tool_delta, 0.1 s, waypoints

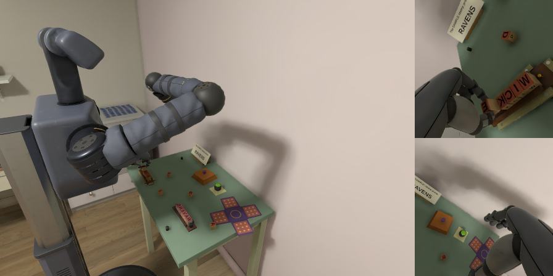R -115 379 915, 0 100 0, 84 0 54, 96, tips 15 -12 123, 21 106 124, 4 106 125, -13 107 122, -28 104 102. L -365 740 1105, -18 94 29, -84 0 -55, 8, tips 15 -30 124, 16 -62 125, 7 -45 63, -10 -43 56, -22 -42 51. Base. Camera 795, 1 44 90, 100 -2 0

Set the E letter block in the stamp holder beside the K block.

R500500500 L503500507500500502492t502482495i502517494m500500500r500500500l500500500 B500500500
